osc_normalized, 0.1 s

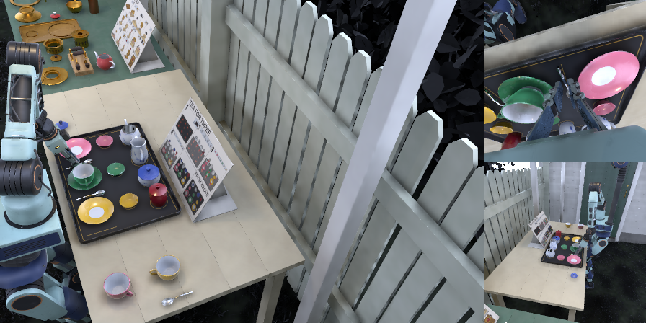R 210 404 34, 36 -1 -93, -1 100 -1, 15. Base. Camera 133 -1064 1443, 36 61 -70, 90 -43 9

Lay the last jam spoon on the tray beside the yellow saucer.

[0.000, 0.000, 0.037, 0.000, 0.000, 0.000, 0.78, 0.000, 0.000, 0.000]
